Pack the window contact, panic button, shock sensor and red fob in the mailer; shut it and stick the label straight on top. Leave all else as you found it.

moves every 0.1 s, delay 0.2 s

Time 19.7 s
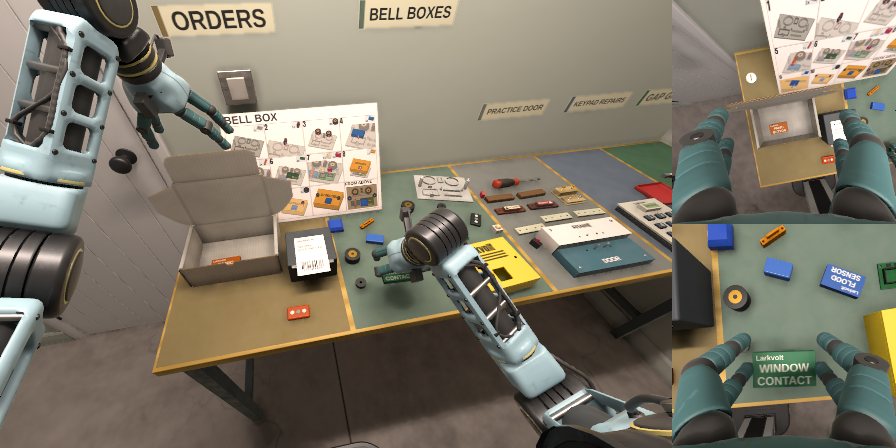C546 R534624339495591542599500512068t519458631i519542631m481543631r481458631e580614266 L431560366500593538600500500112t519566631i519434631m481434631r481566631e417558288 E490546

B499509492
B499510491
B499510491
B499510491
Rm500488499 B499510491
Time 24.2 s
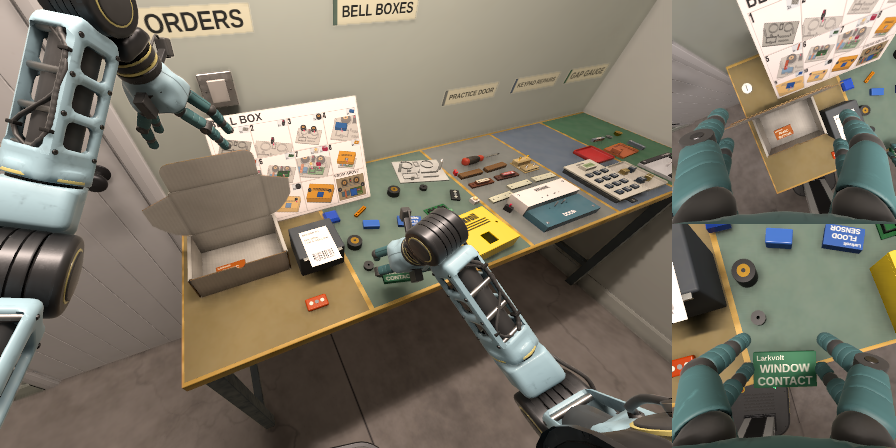C546 R534624339495591542599500512068t519458631i519542631m481543631r481458631e581614267 L431560366500593538600500500112t519566631i519434631m481434631r481566631e417558288 E490546

Rr500511500 B499511491
B499510491
Rr500511500 B498510491
Rm500487499 B498510492
B499510492
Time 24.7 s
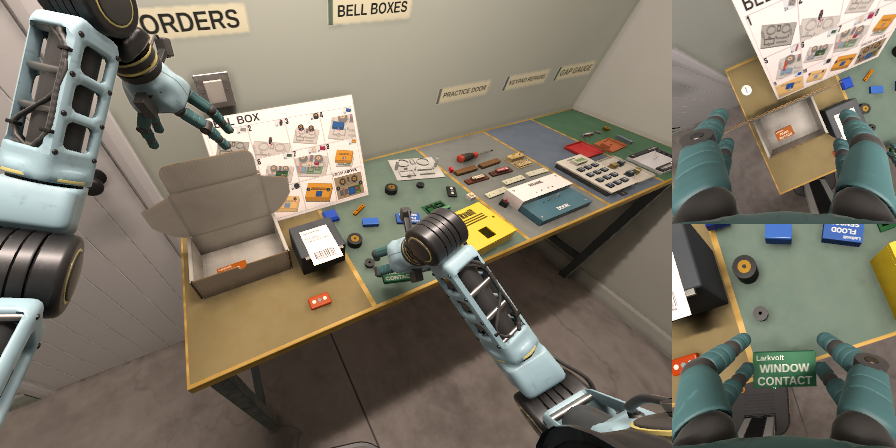C546 R534624339495591542599500512068t519458631i519542631m481543631r481458631e581614267 L431560366500593538600500500112t519566631i519434631m481434631r481566631e417558288 E490546

B499509493
B499507493
B499506494
Rr500512499 B500505495
Rm500488499 B500504497
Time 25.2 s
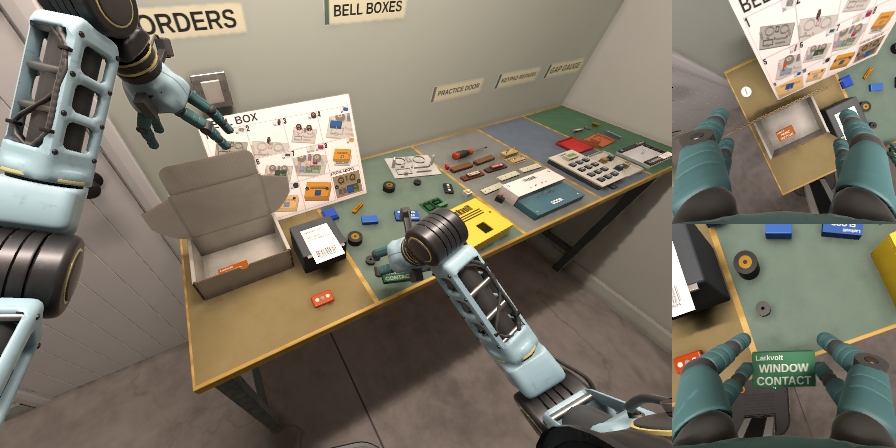C546 R534624339495591542599500512068t519458631i519542631m481542631r481457631e581614267 L431560366500593538600500500112t519566631i519434631m481434631r481566631e417558288 E490546

B500503498
hold
B499501499
Rm500489499 B499502499
B500503497
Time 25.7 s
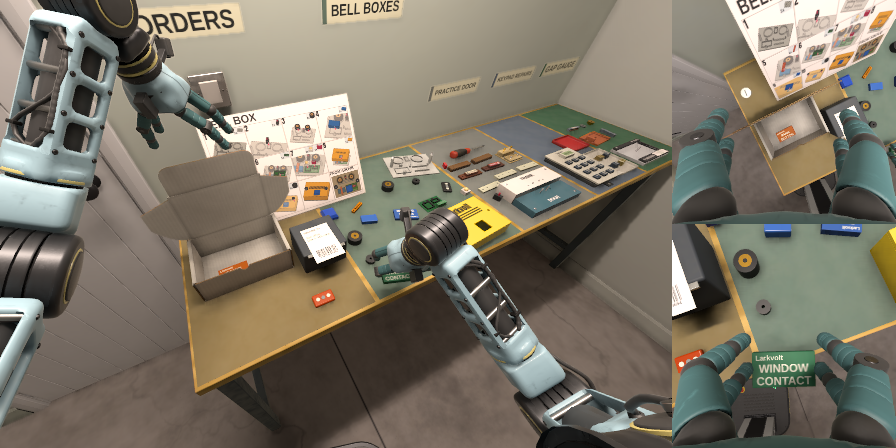C546 R534624339495591542599500512068t519458631i519542631m481542631r481457631e581614267 L431560366500593538600500500112t519566631i519434631m481434631r481566631e417558288 E490546

B500505496
B499506495
B499507494
Rm500489500r500512500 B499508493
B499509492
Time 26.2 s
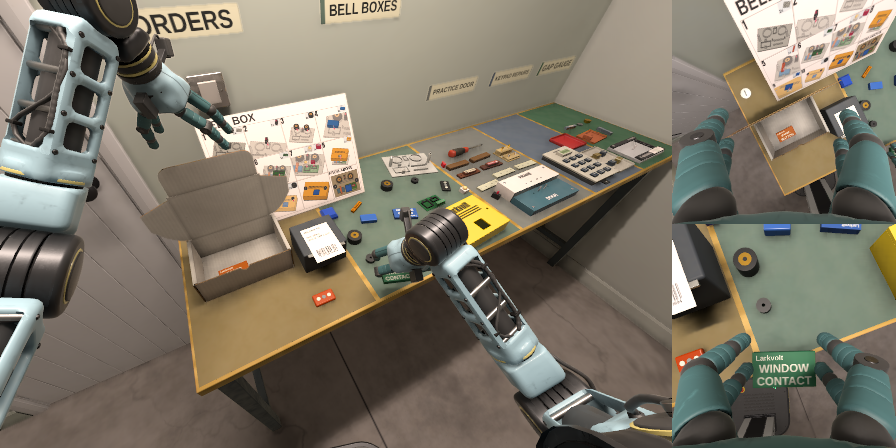C546 R534624339495591542599500512068t519458631i519542631m481542631r481457631e580614266 L431560366500593537600500500112t519566631i519434631m481434631r481566631e417558287 E490546

B499510491
B499510491
Rm500488500 B498510491
B498510491
B499510491
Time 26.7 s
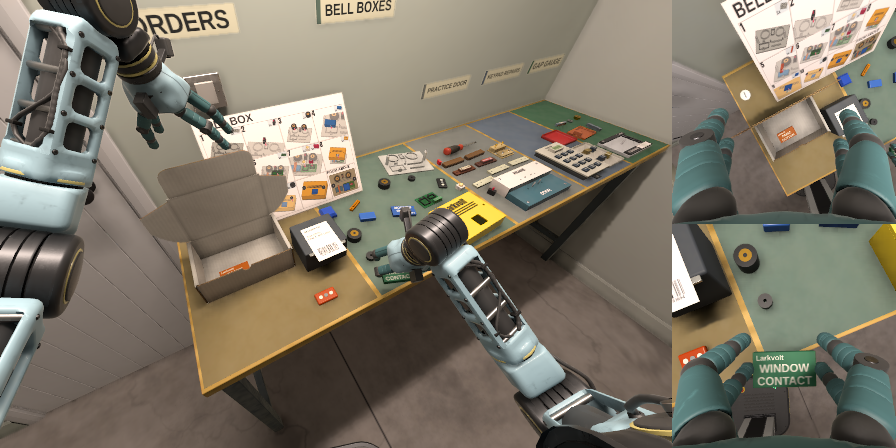C546 R534624339495591542599500512068t519458631i519542631m481543631r481458631e581614267 L431560366500593538600500500112t519566631i519434631m481434631r481566631e417558288 E490546

B499510492
B499509493
B499508493
B499507494
B499506495
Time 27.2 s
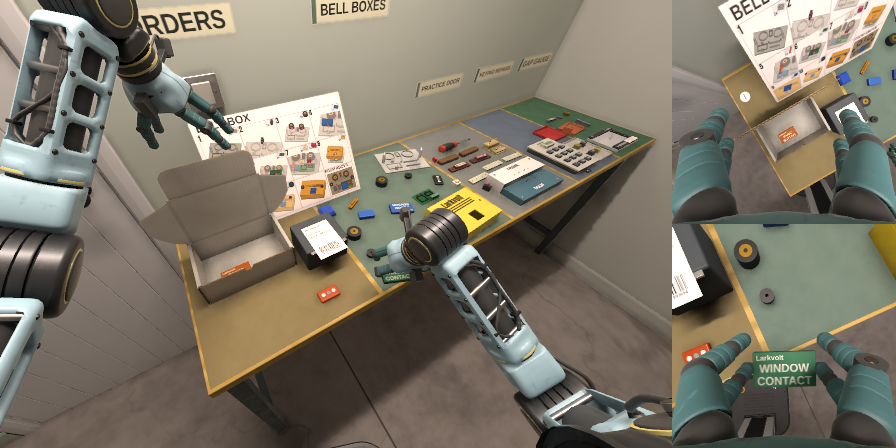C546 R534624339495591542599500512068t519458631i519542631m481543631r481457631e581614267 L431560366500593538600500500112t519566631i519434631m481434631r481566631e417558288 E490546

Rr500512499 B499505496
hold
B500501499
hold
B500502498
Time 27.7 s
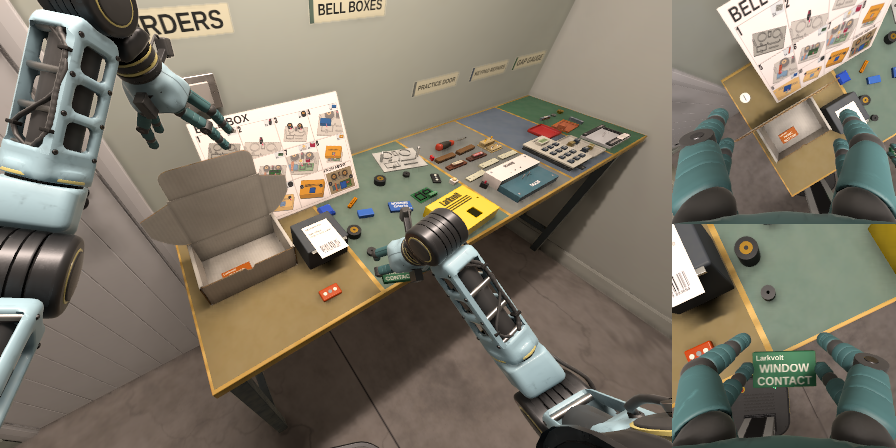C546 R534624339495591542599500512068t519458631i519542631m481543631r481458631e581614267 L431560366500593538600500500112t519566631i519434631m481434631r481566631e417558288 E490546

B500503497
B499505496
B499506495
Rm500487499 B499507494
B499508493
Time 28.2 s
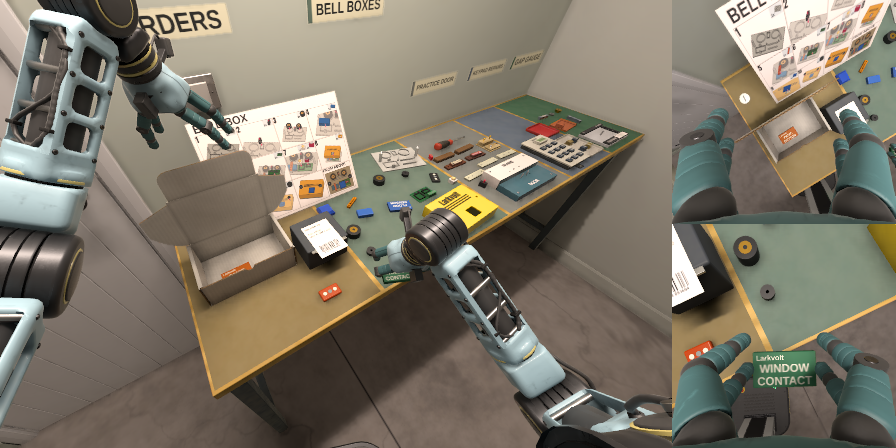C546 R534624339495591542599500512068t519458631i519542631m481543631r481458631e580614266 L431560366500593538600500500112t519566631i519434631m481434631r481566631e417558288 E490546

B499509492
B499510492
R500499499 B499510492
B499510491
Rr500512500 B499510491
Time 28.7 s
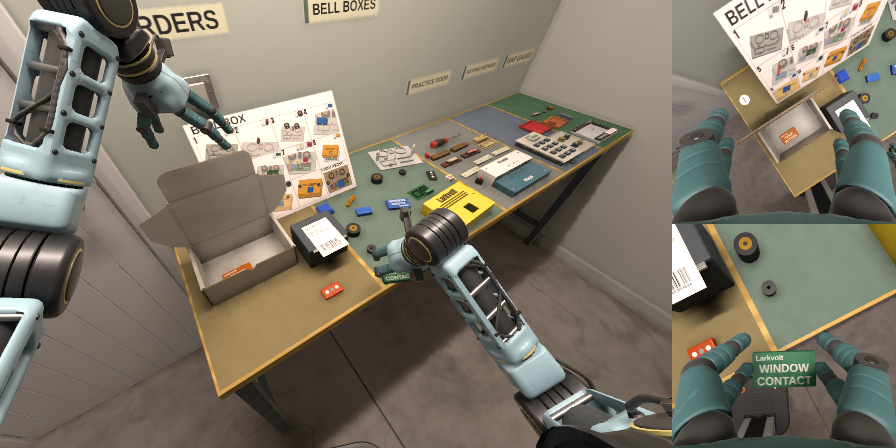C546 R534624339495591542599500512068t519458631i519542631m481542631r481457631e580614267 L431560366500593538600500500112t519566631i519434631m481434631r481566631e417558288 E490546

B498510491
B498510492
B499509492
B499508493
B499507494
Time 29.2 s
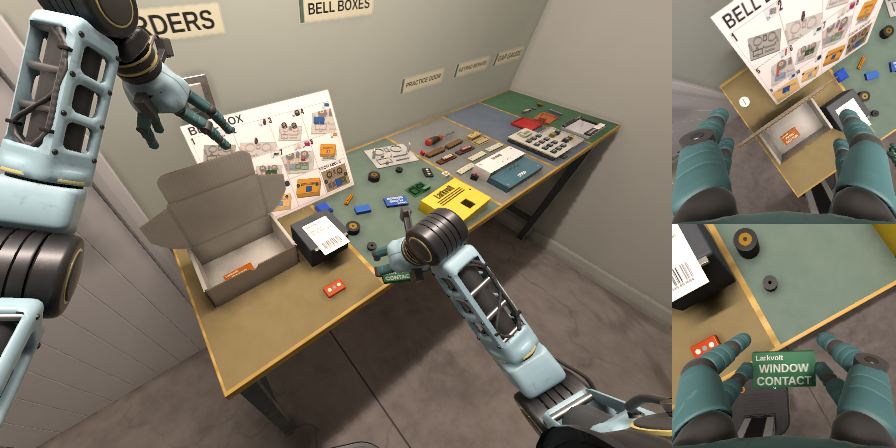C546 R534624339495591542599500512068t519458631i519542631m481542631r481457631e581614266 L431560366500593538600500500112t519566631i519434631m481434631r481566631e417558288 E490546

B499506495
B500505496
B500503497
Rm500488500
B500501499
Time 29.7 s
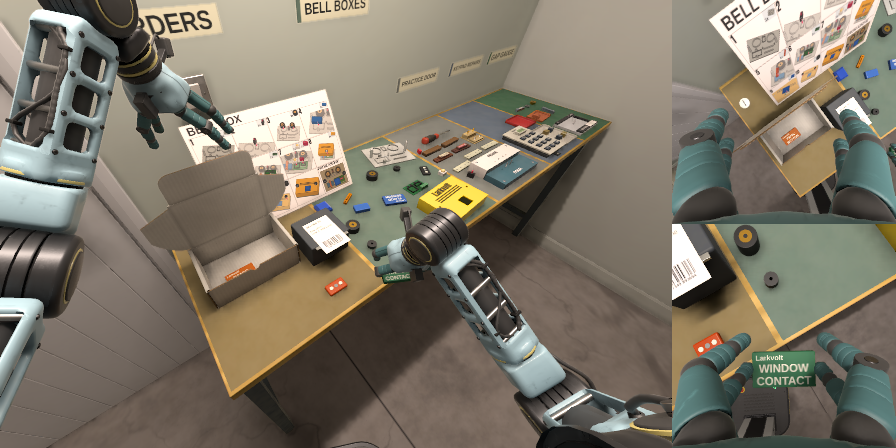C546 R534624339495591542599500512068t519458631i519542631m481542631r481457631e581614266 L431560366500593538600500500112t519566631i519434631m481434631r481566631e417558288 E490546

Rm500489500 B500502499
B499503498
B499504497
B499505495
B499507494
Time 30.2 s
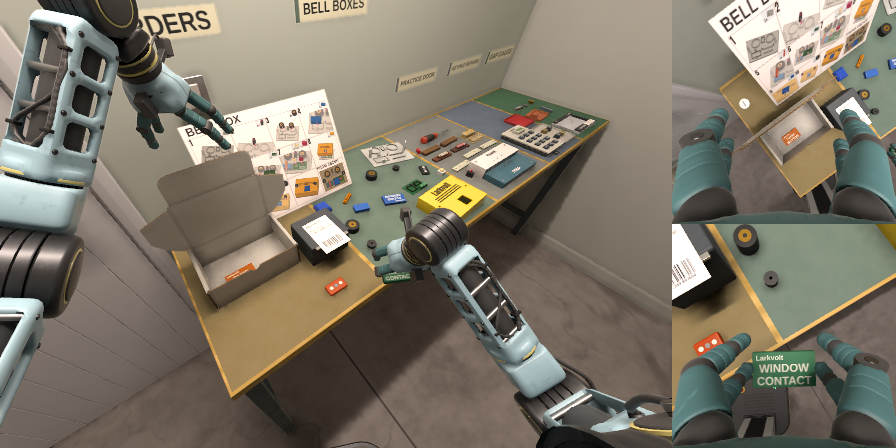C546 R534624339495591542599500512068t519458631i519542631m481543631r481457631e580614266 L431560366500593538600500500112t519566631i519434631m481434631r481566631e417558288 E490546

Rm500488499 B499508493
B499509492
B499510492
Rr500513499 B499510491
B499510491
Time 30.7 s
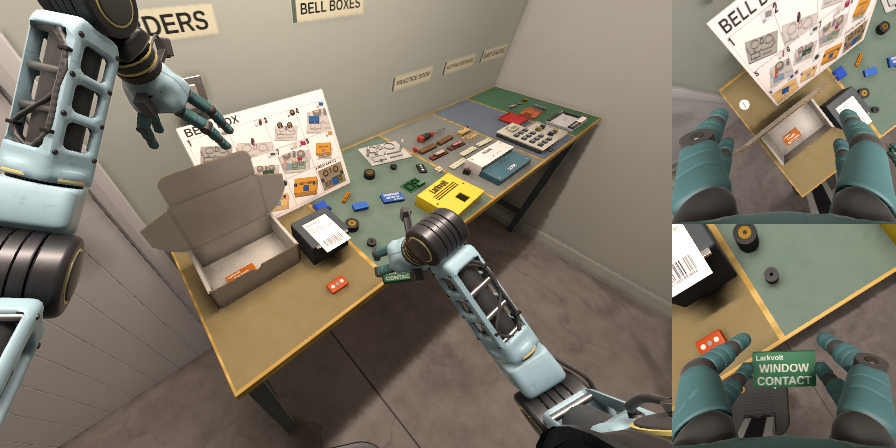C546 R534624339495591542599500512068t519458631i519542631m481542631r481457631e581614267 L431560366500593538600500500112t519566631i519434631m481434631r481566631e417558288 E490546

B499510491
B499510491
B498510492
B498509492
Rr500512499 B499508493
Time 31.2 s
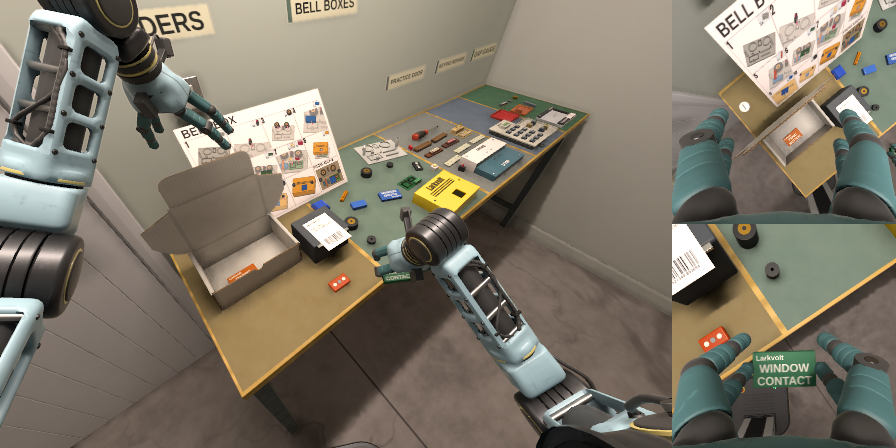C546 R534624339495591542599500512068t519458631i519542631m481543631r481458631e580614266 L431560366500593538600500500112t519566631i519434631m481434631r481566631e417558288 E490546

B500507494
B499507495
B499505496
B500503497
B500502498
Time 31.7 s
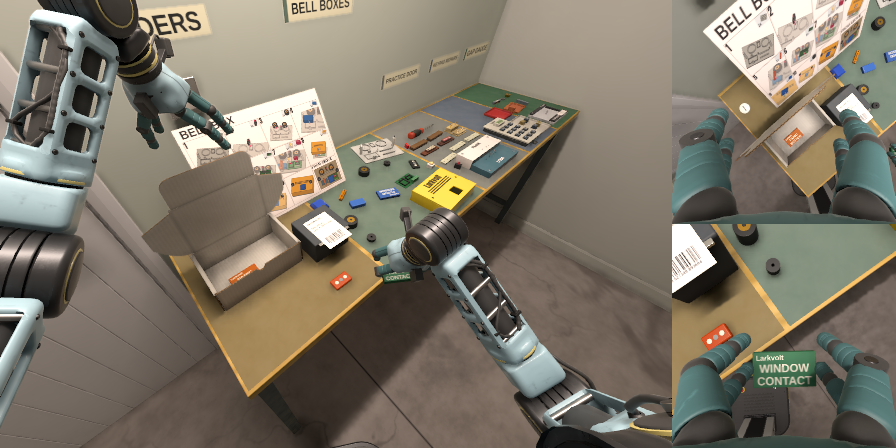C546 R534624339495591542599500512068t519458631i519542631m481543631r481458631e581614267 L431560366500593538600500500112t519566631i519434631m481434631r481566631e417558288 E490546

hold
B500501499
B500502498
B499505496
B499506495
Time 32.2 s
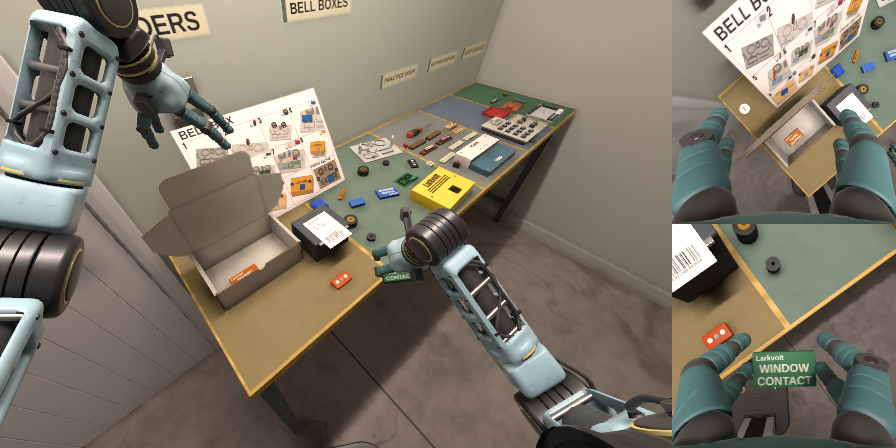C546 R534624339495591542599500512068t519458631i519542631m481543631r481458631e581614267 L431560366500593538600500500112t519566631i519434631m481434631r481566631e417558288 E490546

B499508494
B499509492
Rr500512500 B499510491
B498511490
B498513489
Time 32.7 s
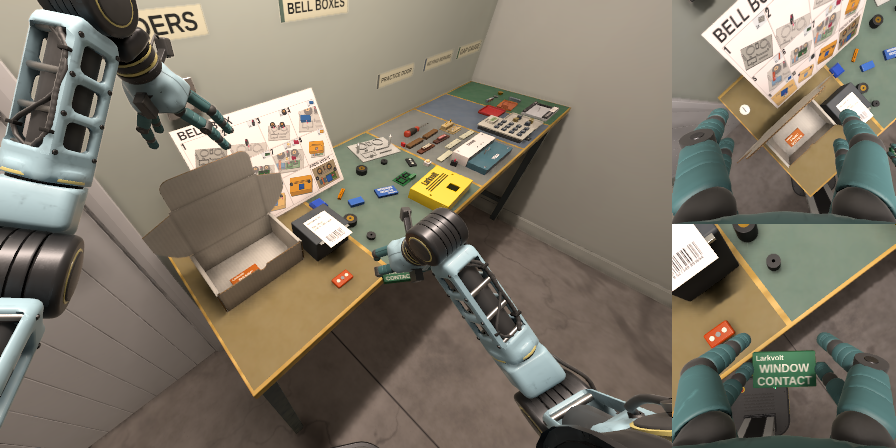C546 R534624339495591542599500512068t519458631i519542631m481543631r481458631e581614267 L431560366500593538600500500112t519566631i519434631m481434631r481566631e417558288 E490546

B498514488
B499515487
B498515487
B498516486
Rm500488500 B498517486
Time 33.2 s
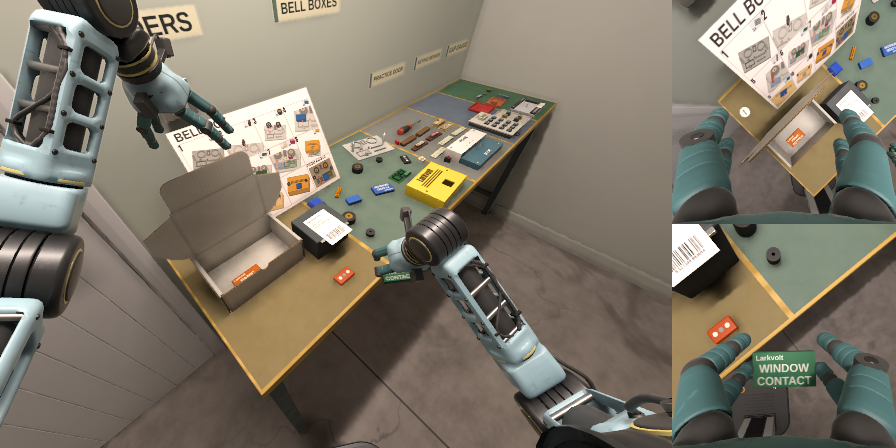C546 R534624339495590542599500512068t519458631i519542631m481543631r481457631e581614267 L431560366500593538600500500112t519566631i519434631m481434631r481566631e417558288 E490546

B498517485
B498517485
B498517485
Rr500512499 B498517486
B498517486
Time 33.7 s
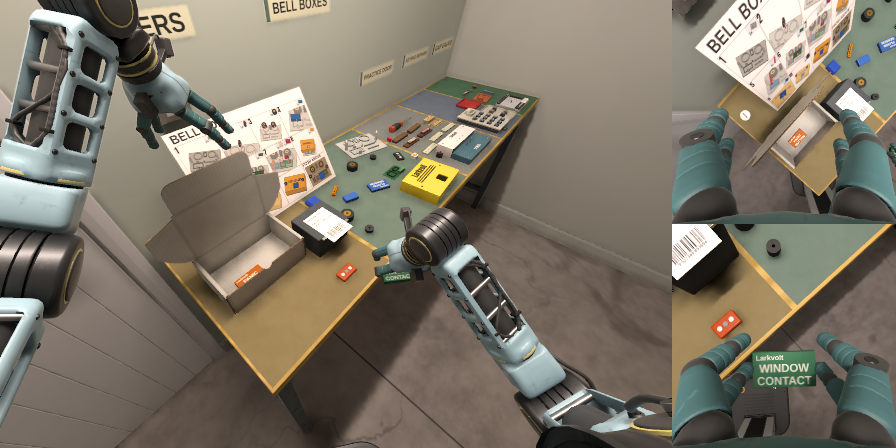C546 R534624339495591542599500512068t519458631i519542631m481543631r481457631e581614267 L431560366500593538600500500112t519566631i519434631m481434631r481566631e417558288 E490546

B498516486
B498516486
B498515487
B498514488
B498513489
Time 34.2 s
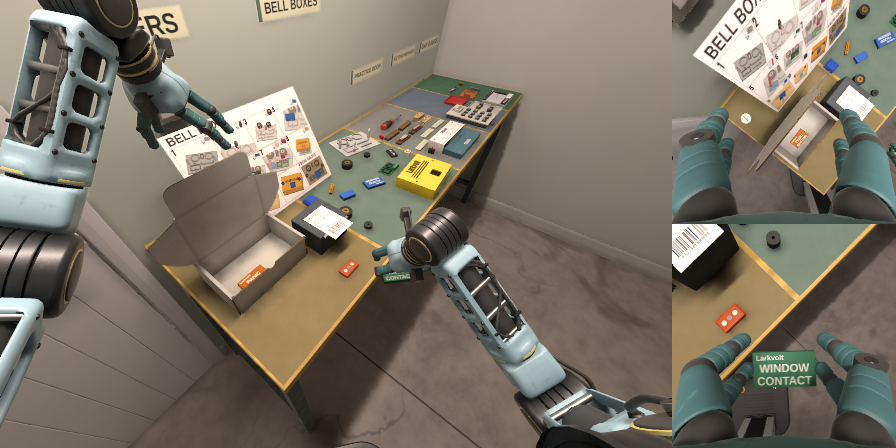C546 R534624339495591542599500512068t519458631i519542631m481543631r481458631e580614266 L431560366500593538600500500112t519566631i519434631m481434631r481566631e417558288 E490546

B499512489
Rm500487499 B499511490
B499510492
B499508493
B499507494
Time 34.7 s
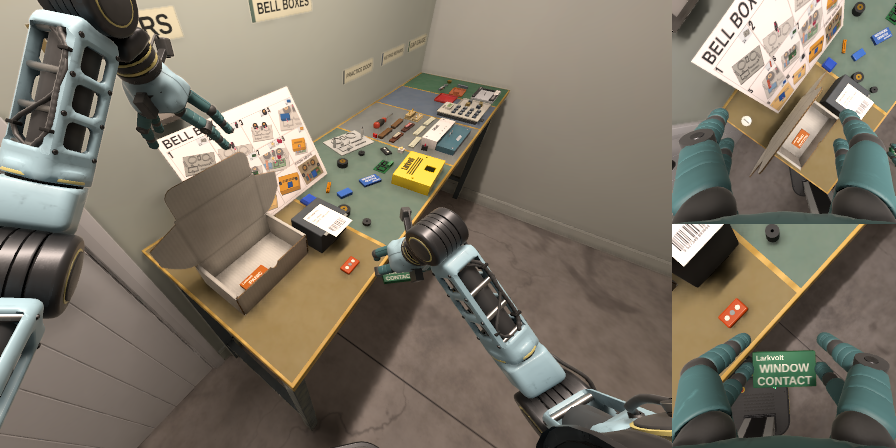C546 R534624339495591542599500512068t519458631i519542631m481543631r481458631e581614267 L431560366500593538600500500112t519566631i519434631m481434631r481566631e417558288 E490546

B499505496
B499504497
hold
hold
B500501499
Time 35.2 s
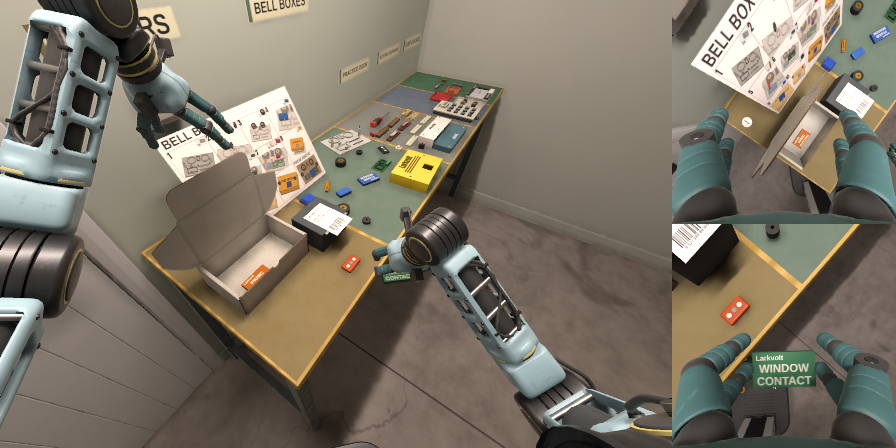C546 R534624339495591542599500512068t519458631i519542631m481542631r481457631e581614266 L431560366500593538600500500112t519566631i519434631m481434631r481566631e417558288 E490546

B500503498
Rm500488499r500512500 B500505497
B500506496
B500507494
B500508493
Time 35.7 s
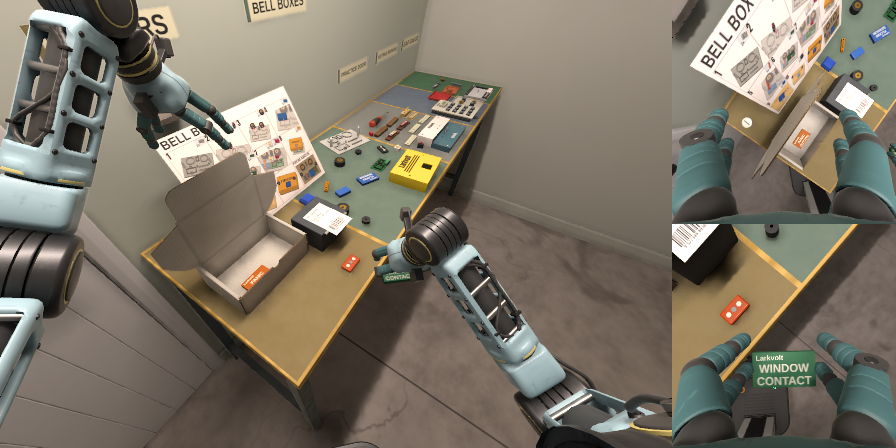C546 R534624339495591542599500512068t519458631i519542631m481542631r481457631e580614266 L431560366500593538600500500112t519566631i519434631m481434631r481566631e416558288 E490546

B500509493
B500509493
B500510493
B500510492
B500511492
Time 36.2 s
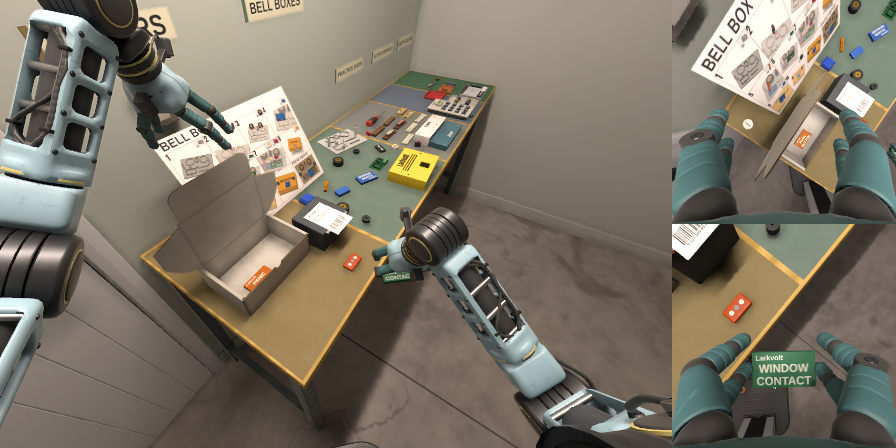C546 R534624339495591542599500512068t519458631i519542631m481542631r481457631e581614267 L431560366500593538600500500112t519566631i519434631m481434631r481566631e417558288 E490546

Rm500489500 B500510492
Rr500513499 B500510493
B500509494
B500508494
B500506495
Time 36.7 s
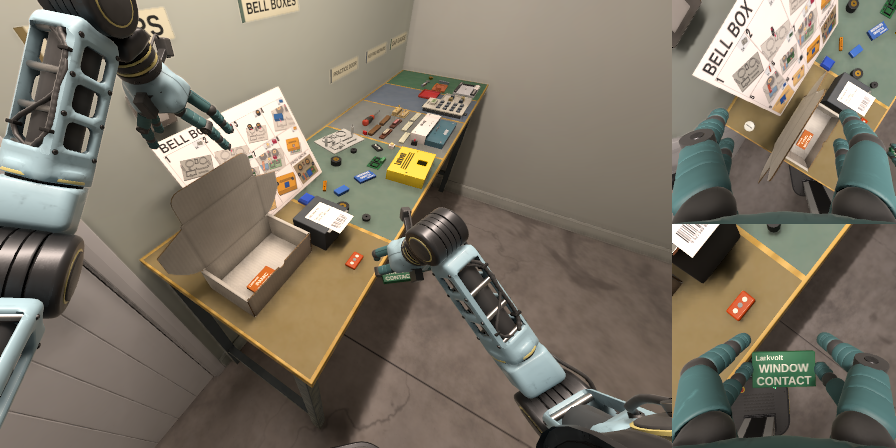C546 R534624339495591542599500512068t519458631i519542631m481542631r481457631e581614267 L431560366500593538600500500112t519566631i519434631m481434631r481566631e417558288 E490546

B500505496
B500504497
B500503498
hold
B500501499
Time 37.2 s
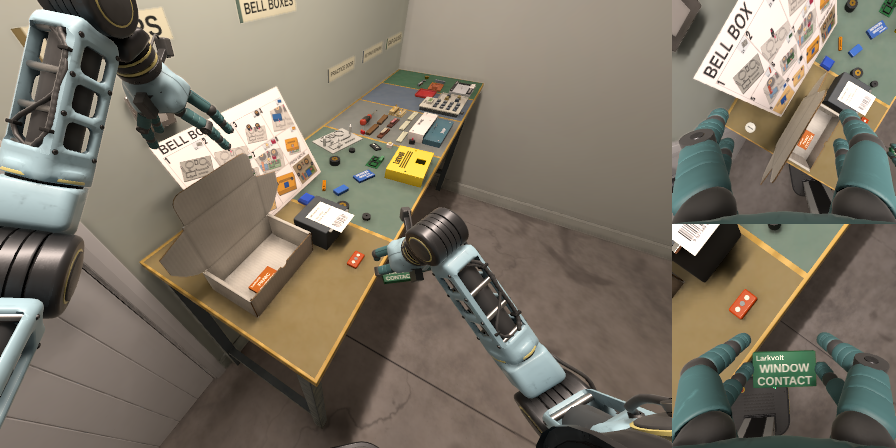C546 R534624339495591542599500512068t519458631i519542631m481543631r481458631e581614266 L431560366500593538600500500112t519566631i519434631m481434631r481566631e417558288 E490546

B500502498
Rm500488499 B500504497
Rr500512500 B500505496
B499506495
B499508495
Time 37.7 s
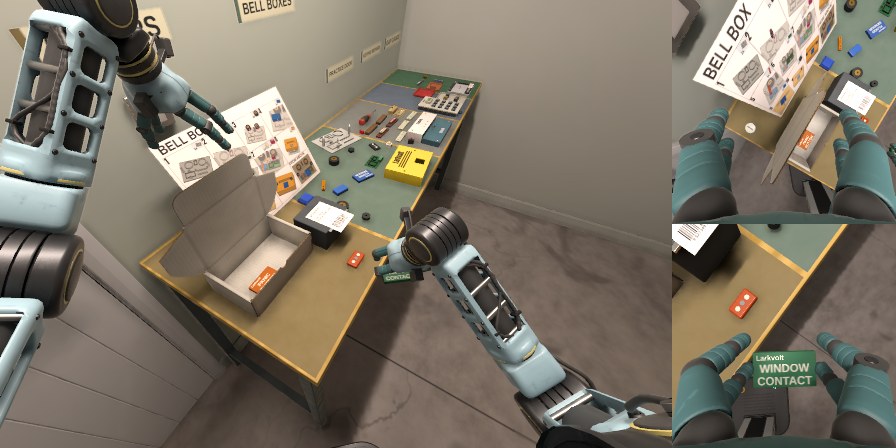C546 R534624339495591542599500512068t519458631i519542631m481543631r481458631e580614267 L431560366500593538600500500112t519566631i519434631m481434631r481566631e416558288 E490546

B500509494
B500509493
B500510492
B500510492
B500510492
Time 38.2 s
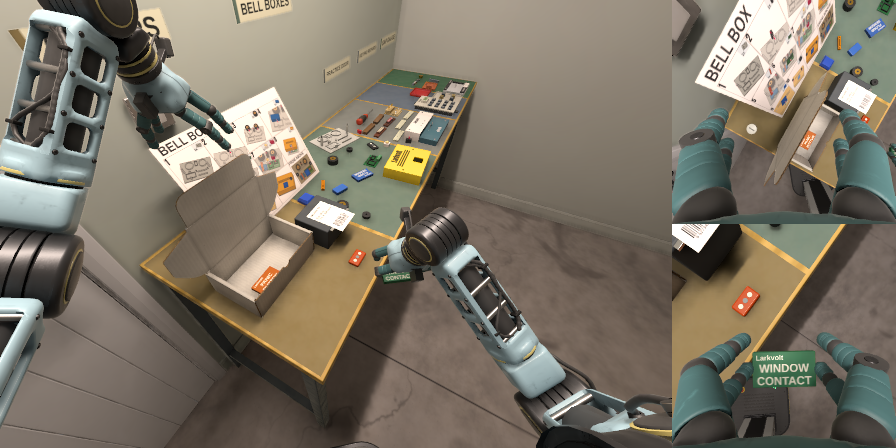C546 R534624339495590542599500512068t519458631i519542631m481543631r481457631e580614266 L431560366500593538600500500112t519566631i519434631m481434631r481566631e416558288 E490546

B500510493
B500510493
Rr500512499 B500509493
B500509494
B500508495
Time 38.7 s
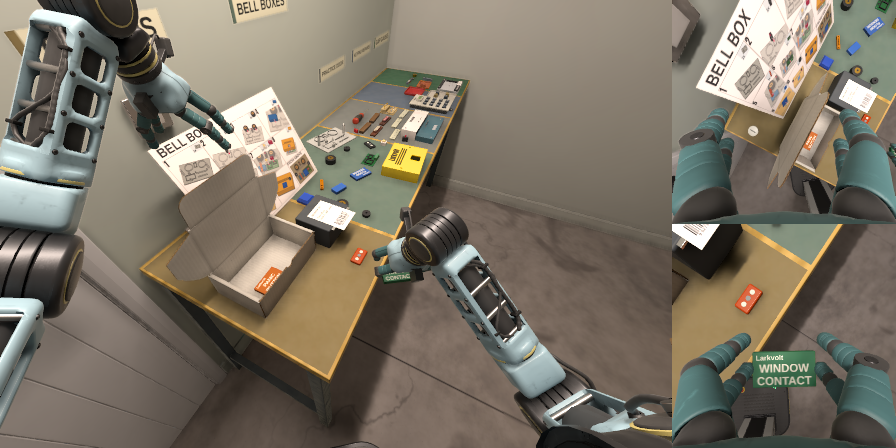C546 R534624339495591542599500512068t519458631i519542631m481543631r481457631e581614267 L431560366500593538600500500112t519566631i519434631m481434631r481566631e417558288 E490546

Rm500488500 B500506495
B500504496
B500503498
hold
B500501499
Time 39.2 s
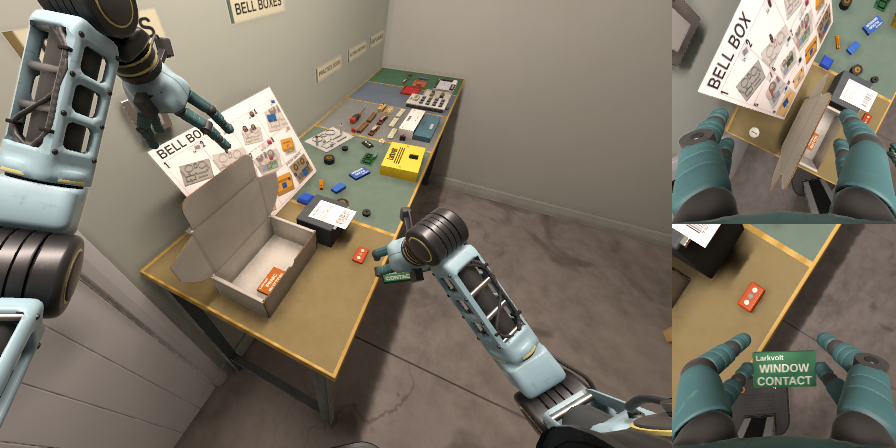C546 R534624339495591542599500512068t519458631i519542631m481543631r481458631e581614267 L432560366500593538600500500112t519566631i519434631m481434631r481566631e417558288 E490546

B500501498
B500503497
B500505497
B500506496
B500507495
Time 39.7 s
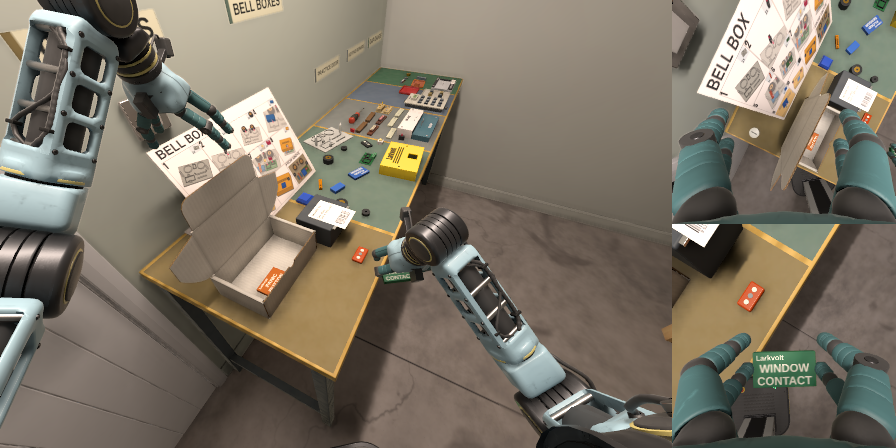C546 R534624339495591542599500512068t519458631i519542631m481543631r481458631e580614267 L431560366500593538600500500112t519566631i519434631m481434631r481566631e417558288 E490546

B499508494
B499509493
B500510492
Rm500487499 B500511492
B500511492
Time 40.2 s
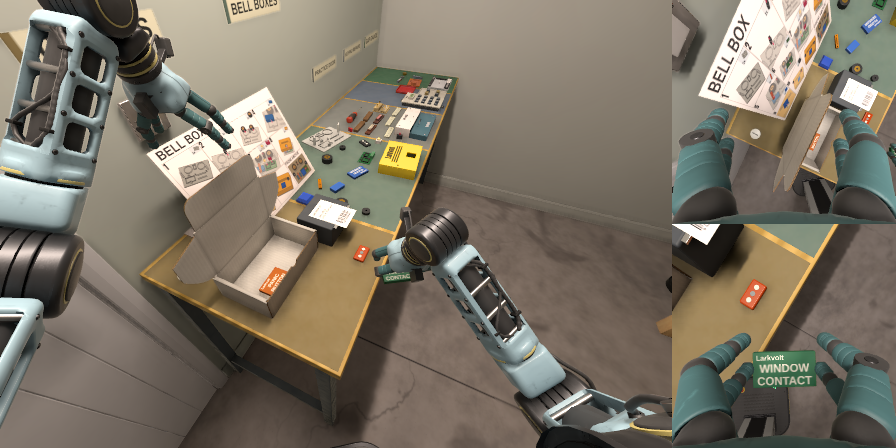C546 R534624339495591542599500512068t519458631i519542631m481543631r481458631e580614266 L431560366500593538600500500112t519566631i519434631m481434631r481566631e416558288 E490546

Rr500511500 B500510493
B500510493
B500509493
B500509493
B500508494
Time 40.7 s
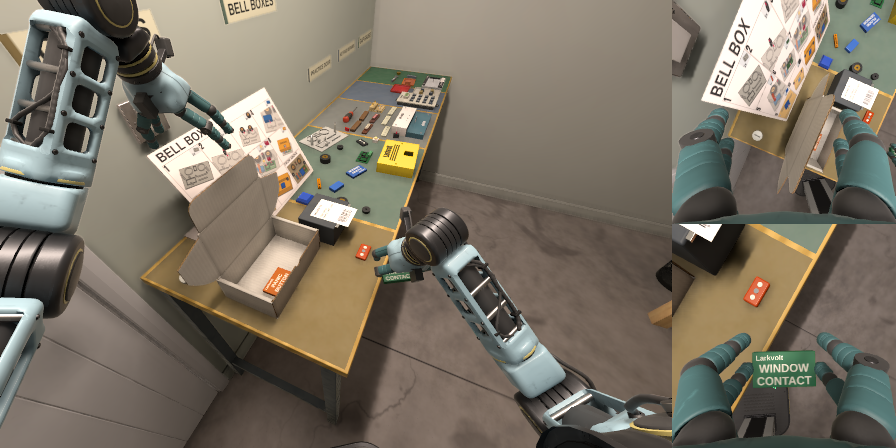C546 R534624339495591542599500512068t519458631i519542631m481542631r481457631e581614267 L431560366500593538600500500112t519566631i519434631m481434631r481566631e417558288 E490546

B500507495
Rr500512500 B500505496
B500503497
Rr500513500 B500502498
Rm500489500r500513499
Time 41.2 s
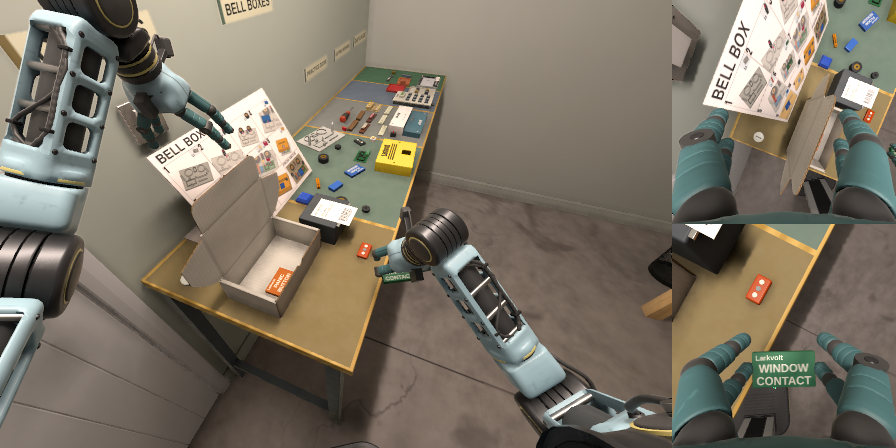C546 R534624339495591542599500512068t519458631i519542631m481542631r481457631e581614267 L431560366500593538600500500112t519566631i519434631m481434631r481566631e417558288 E490546

B500505497
B500509494
B500508494
hold
hold
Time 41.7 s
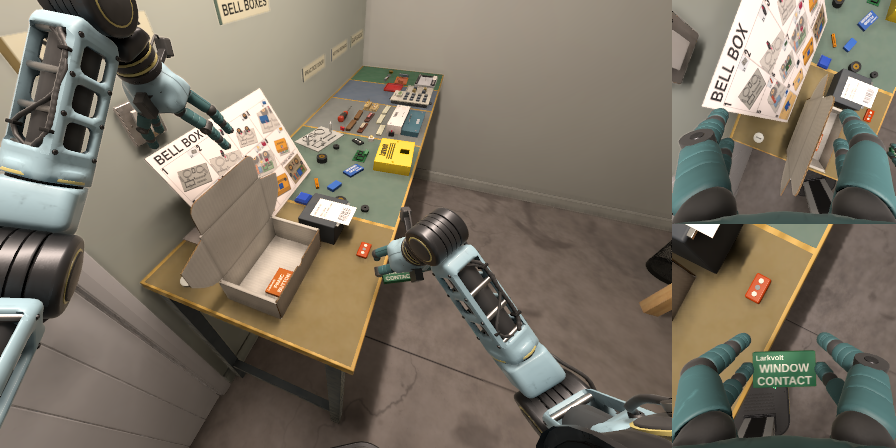C546 R534624339495591542599500512068t519458631i519542631m481543631r481458631e580614266 L431560366500593538600501500112t519566631i519434631m481434631r481566631e416558288 E490546

hold
hold
hold
hold
R488496500501496500500 L494504496t500493500i500507500m500507500r500492500
